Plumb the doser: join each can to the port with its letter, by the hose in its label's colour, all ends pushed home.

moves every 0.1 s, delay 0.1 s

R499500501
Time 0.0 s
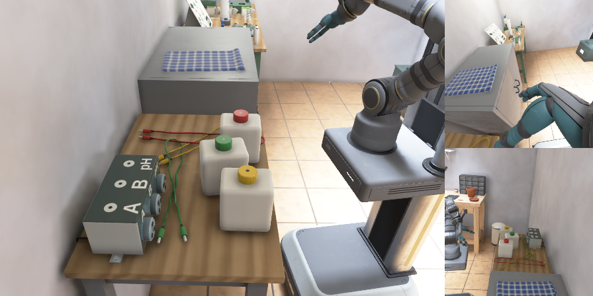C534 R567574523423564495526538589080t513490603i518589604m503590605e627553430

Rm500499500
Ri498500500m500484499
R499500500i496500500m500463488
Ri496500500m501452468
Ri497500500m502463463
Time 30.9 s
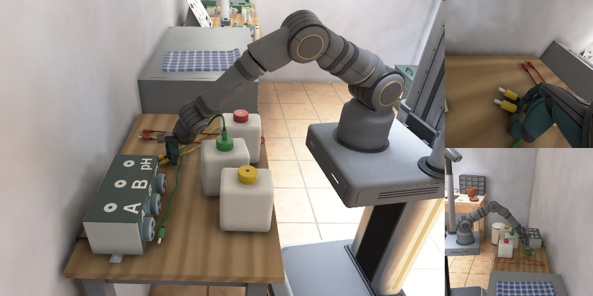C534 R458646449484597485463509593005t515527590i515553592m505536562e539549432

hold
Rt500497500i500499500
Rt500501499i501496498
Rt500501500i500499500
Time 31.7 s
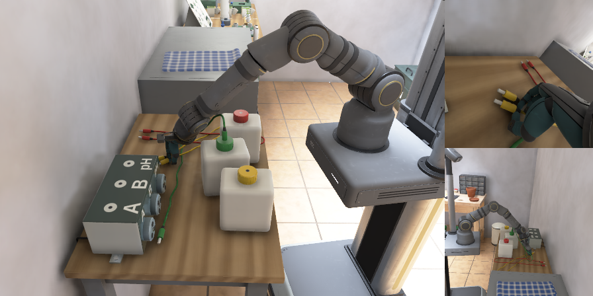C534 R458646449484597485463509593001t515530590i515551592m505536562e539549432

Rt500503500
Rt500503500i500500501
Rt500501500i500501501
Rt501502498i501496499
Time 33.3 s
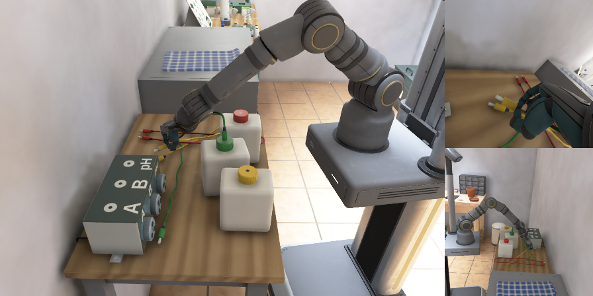C534 R458633449483598496453495588000t515535589i516549591m505537555e545542429

hold
hold
R498496499503498500500
R496491496506495500500
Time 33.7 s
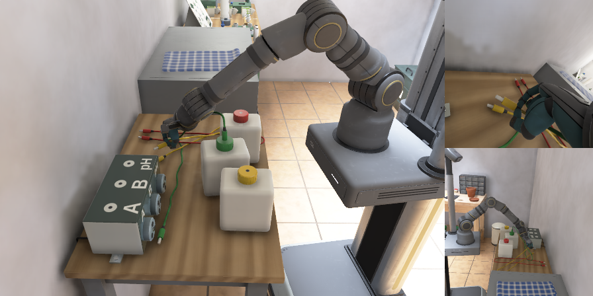C534 R458631449483598498452494587000t515535589i517549591m505537553e545541429

R496485491510492500500
R499481485513490499500e508495491
R503478481516488499500
R506477478518487499500
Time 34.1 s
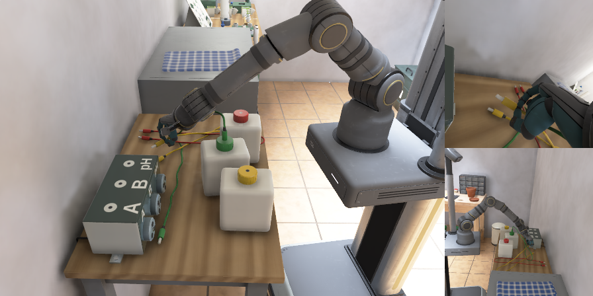C534 R457626445483598509443483580000t515535589i517549591m505537553e547541426

R508477476518487499500
R509478476518487499500
R509477477518487499500
R510478478519486498500
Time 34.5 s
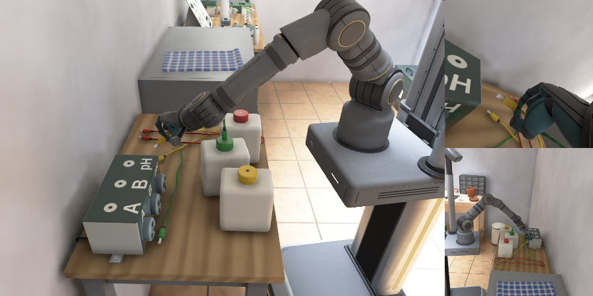C534 R460618438482594527431468564000t515535589i517549591m505537553e552538421

R510477478519487498500
R510478478518487498500
R510478477518487499500
R512479478518486499500
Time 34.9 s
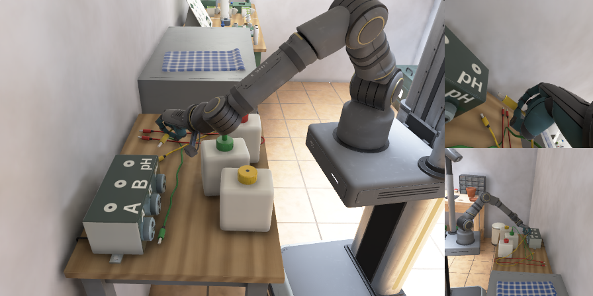C534 R463609430478586545421457543000t515535589i517549591m505537553e558536417

R513479479518486499500
R515480479518487499500
R516481479518487499500
R517482479518487499500
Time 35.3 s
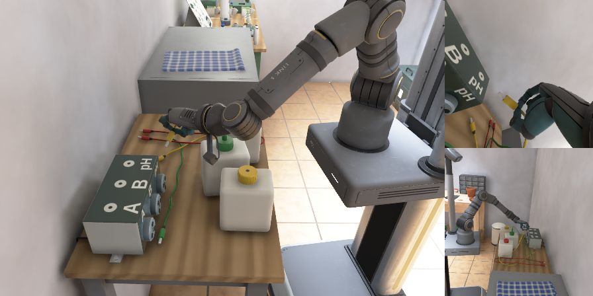C534 R468602422470575559415451518000t515535589i517549591m505537553e565533415

R518483480518487498500
R520484480518487498500
R522486481518487498500
R523488481518486499500
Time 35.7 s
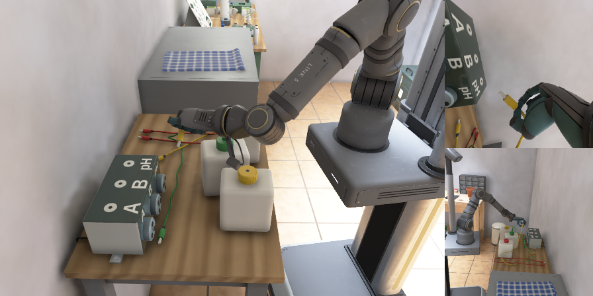C534 R476594414459559569413452490000t515535589i517549591m505537553e573529416

R525490482518486499500
R526492482519487499500
R527494483519487498500
R527495483518487498500
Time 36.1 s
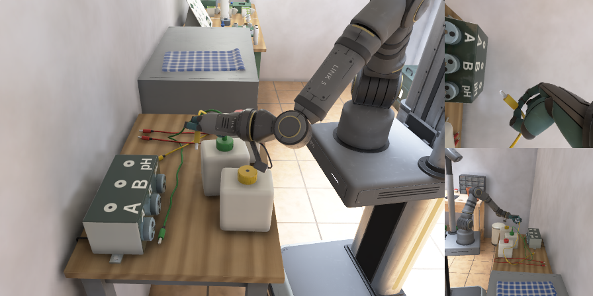C534 R483591408449546573415458467000t515535589i517549591m505537553e577526418

R528496484518487499500
R529498485518487499500
R529500486518487499500
R529502487518487498500
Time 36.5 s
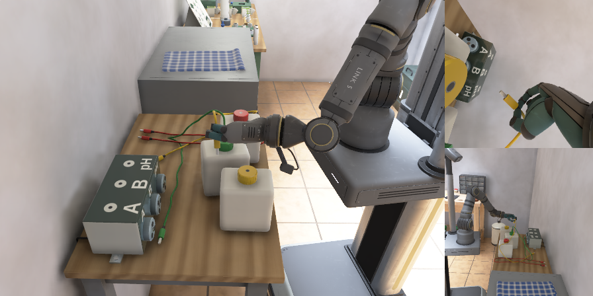C534 R493589402438530572422469445000t515535589i517549591m505537553e582524420

R528504488518487498500
R527505489517488499500
R524506491515489499500
R519506493512491499500
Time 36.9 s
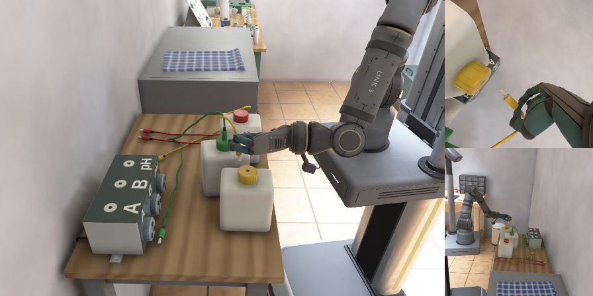C534 R503590397427516566432485428000t515535589i517549591m505537553e585522423

R514507496509493499500
R509507498506495499500
R504506500
R501504500
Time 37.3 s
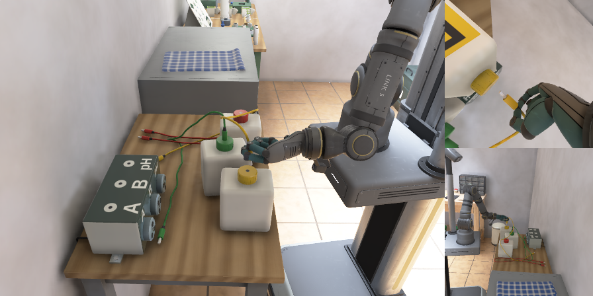C534 R508593395422510561438494422000t515535589i517549591m505537553e587522424

R499502500501500500500
hold
R499500501
hold
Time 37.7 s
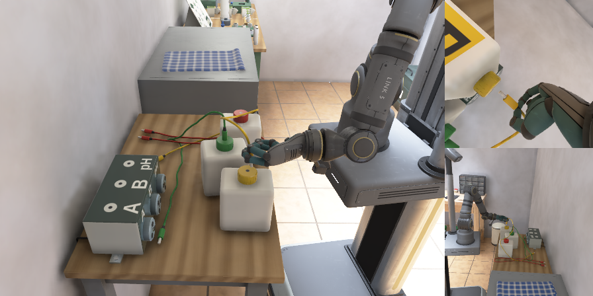C534 R508593395421509561438495421000t515535589i517549591m505537553e587522423

hold
hold
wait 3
R498501501500500504500
R498503501501500508500
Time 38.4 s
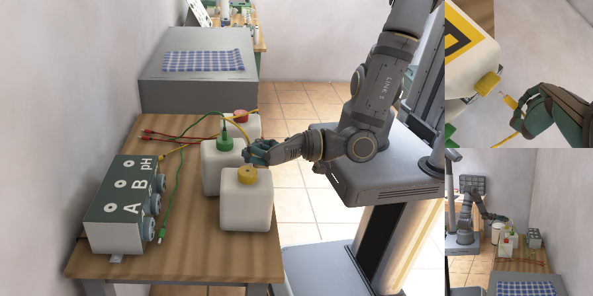C534 R508594395421509561438495421000t515535589i517549591m505537553e587522423

R498504501502500510500
R499504500503500509500
R499503501502500506500
hold
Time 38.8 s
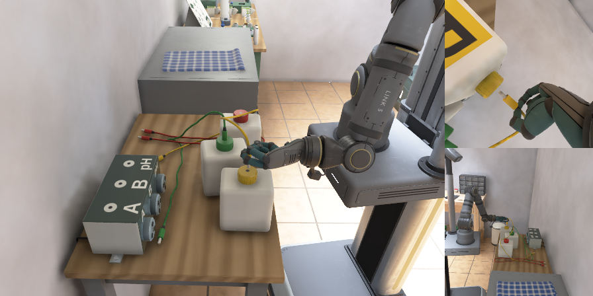C534 R508594395421500561439490421000t515535589i517549591m505537553e586525416

hold
R499500501
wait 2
R500501501
R500502501
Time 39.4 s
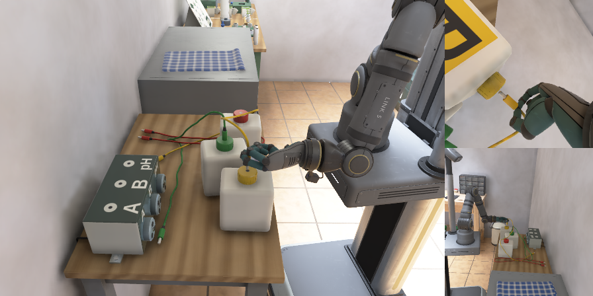C534 R508595395421497561439489421000t515535589i517549591m505537553e586527414

R500504501
R499506500
R499508500
R499509501
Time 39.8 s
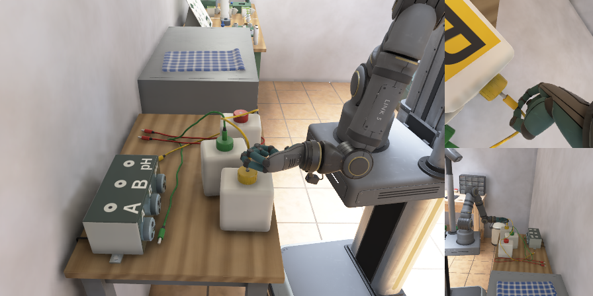C534 R508596395421497561439489421000t515535589i517549591m505537553e586527413

R500507501
hold
hold
hold
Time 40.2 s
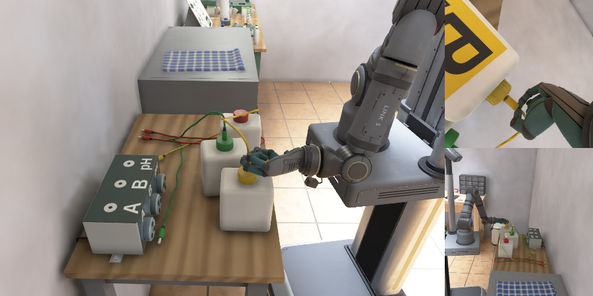C534 R508598395421497561439489421000t514535589i517549591m505537553e585529411

R499504501
R499507502
R499510502
R499511502
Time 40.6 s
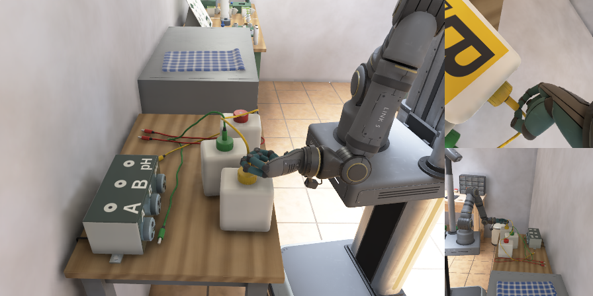C534 R508599395421497561439489421000t513535589i517550592m505537553e585529410

R499512502
R499513502
R499510502
hold
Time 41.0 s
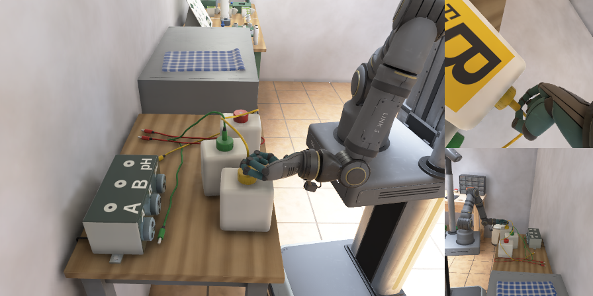C534 R508601395421497561439488421000t512536589i516550592m505537553e585531408

R498509502
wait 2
R497500499
R497493497
R496491497t504504498i501492495m500500501
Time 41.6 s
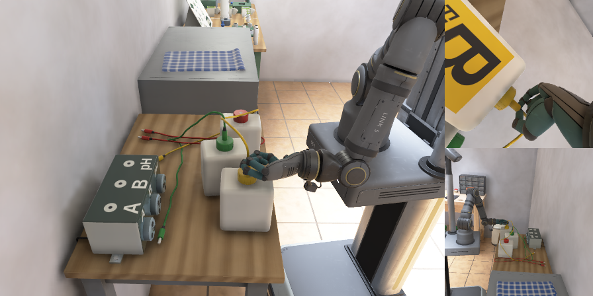C534 R508601395421498561439488421000t512536589i516550592m505537553e584531408

R497492498t502495501i499500499m500500505
Rt501489503i499506500
Rt500489503i498507501m500500505
Rt500491501i499506501m500500505
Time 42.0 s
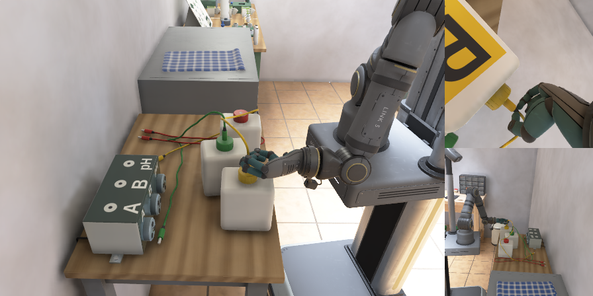C534 R507599394421497561439489421004t515527591i515551591m505537558e585529410

Rt500496499
Rt500499499
R501499500t500501499
R508498495
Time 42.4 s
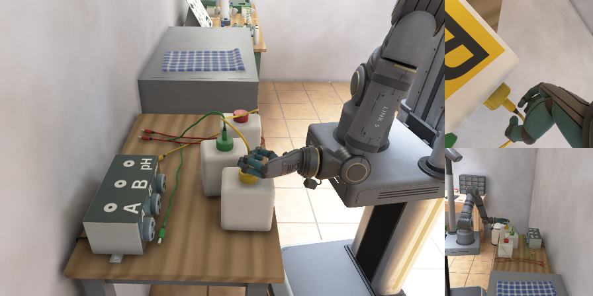C534 R507599394421497561439489421011t515522591i515556592m505537562e585529410

R515494491499501499500t500501500
R515482493494503498500
R508471499488506497500
R494466510483508496500
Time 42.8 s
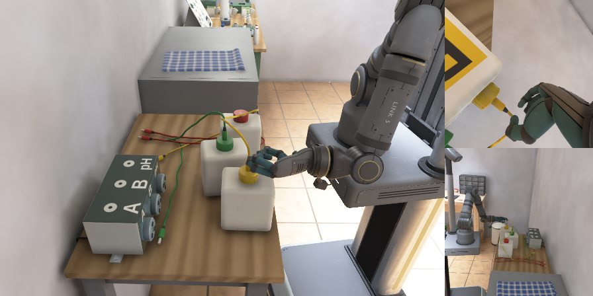C534 R512595391422501563438487423010t514523591i515556592m505537562e587528413

R482469517480509496500
R473474521480510496500
R469478522479510496500
R466482523479510496500
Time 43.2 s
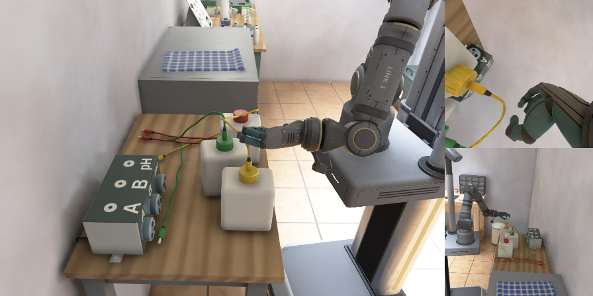C534 R506585397430520569428474435010t515523591i515556592m505537562e586521425

R465486523479509495500
R464490523480509495500
R464493523480509495500
R464497523479510496500
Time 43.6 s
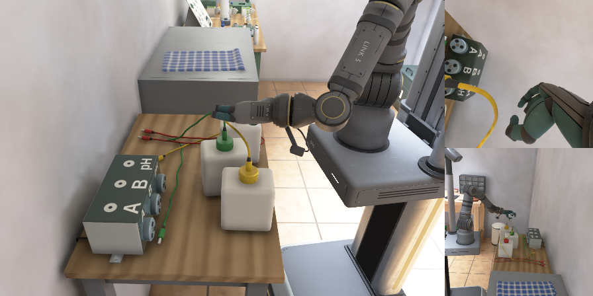C534 R494581405440542569420463453010t515523591i515556592m505537562e585519432

R464500522479510496500
R464504522479510496500
R464507522480509495500
R465511522479509495500
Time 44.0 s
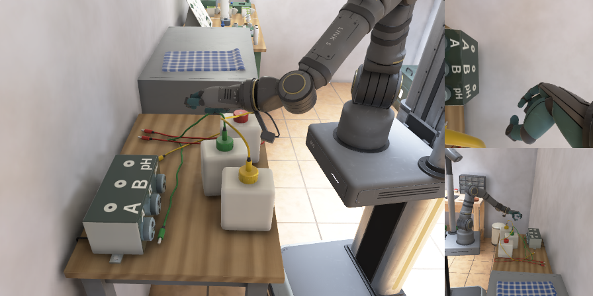C534 R482582413452562562413458474010t515523591i515556592m505537562e582520432

R466514522479509495500
R468517522479510496500
R469520522480509496500e482510487
R471523522479509496500
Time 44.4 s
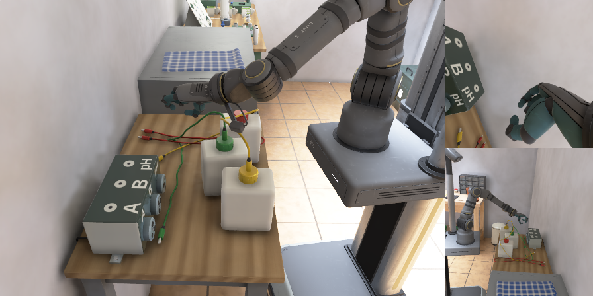C534 R470588420462579549409459496010t515523591i515556592m505537562e576522429

R472525522479509495500
R475527522479510495500
R476529523479510495500
R479530524480509496500
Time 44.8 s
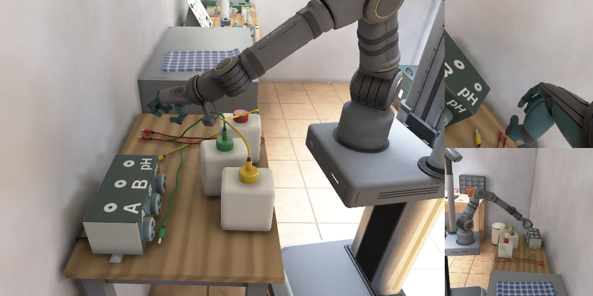C534 R461598427472591531407466517010t515523591i515556592m505537562e568526426

R481531525479509496500
R484532525479509496500
R487532526479510496500
R490532527480510495500
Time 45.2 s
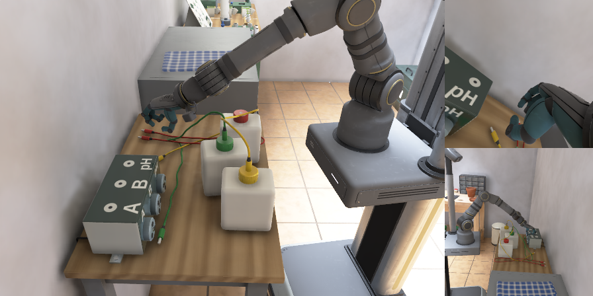C534 R455609435479597509409477535010t515523591i515556592m505537562e558530428

R493532528480510495500
R496532529479509495500
R499531529479509496500
R502529529480509496500
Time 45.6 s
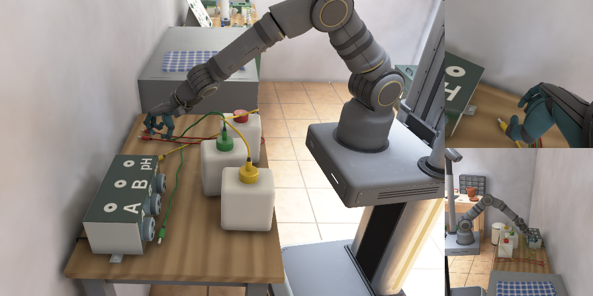C534 R453621444485598486414494550010t515523591i515556592m505537562e550534438

R504527527481509496500
R504523523484507496500
R505519519487506497500
R504514514490505498500
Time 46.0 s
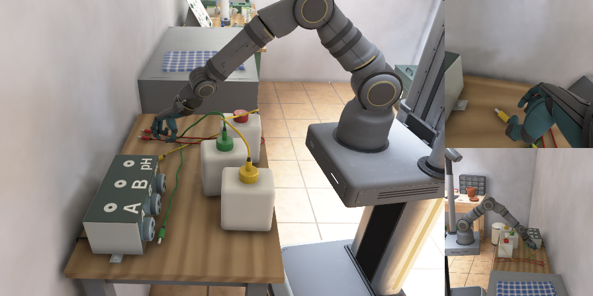C534 R454630453487593466419509558010t515523591i515556592m505537562e546537452

R503510509493504499500
R501506504496502499500
hold
R500500500499500500500
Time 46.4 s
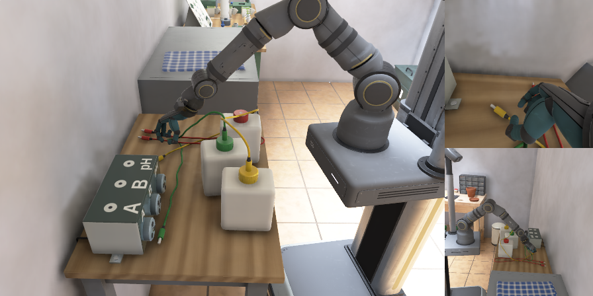C534 R455634456487590459422516561010t515523591i515556592m505537562e545539460

hold
hold
R497506497
R495512495
